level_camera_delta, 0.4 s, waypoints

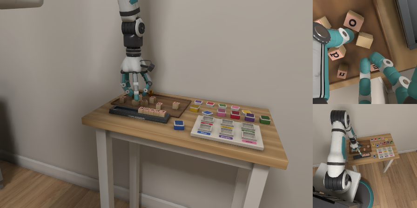R -79 271 835, 2 100 -1, -99 3 15, 31, tips 0 -39 146, 112 -36 129, 9 13 146, -9 13 147, -112 -36 129. Base. Camera 328, 2 36 93, 100 -4 0

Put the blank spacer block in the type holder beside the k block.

R497498493500442500501t500500500i500500501m500500500r500500499l500500501 B500500500
